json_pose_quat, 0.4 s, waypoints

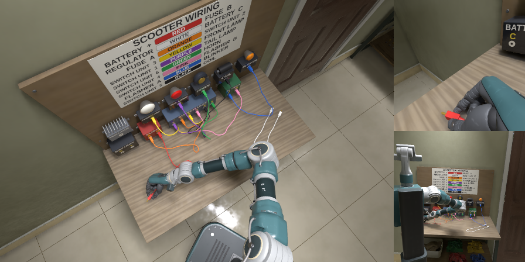R 493 -138 13, 0 72 -69, 100 1 1, 1, tips 17 35 126, 16 59 127, 6 43 74, -10 40 66, -21 39 59. Base. Camera 264 -163 1127, 17 -29 -94, -87 -49 0
{"arm": {"position": [0.493, -0.138, 0.013], "rotation": [0.276, -0.645, -0.656, -0.279], "gripper": 0.001, "thumb": [0.017, 0.035, 0.126], "index": [0.016, 0.059, 0.127], "middle": [0.006, 0.043, 0.074], "ring": [-0.010, 0.040, 0.066], "little": [-0.021, 0.039, 0.059]}, "base": [0.000, 0.000, 0.000]}

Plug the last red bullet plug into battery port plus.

{"arm": {"position": [0.491, -0.138, 0.018], "rotation": [0.279, -0.648, -0.651, -0.281], "gripper": 0.000, "thumb": [0.018, 0.064, 0.112], "index": [0.021, 0.031, 0.113], "middle": [0.006, 0.043, 0.069], "ring": [-0.010, 0.040, 0.061], "little": [-0.020, 0.039, 0.056]}}
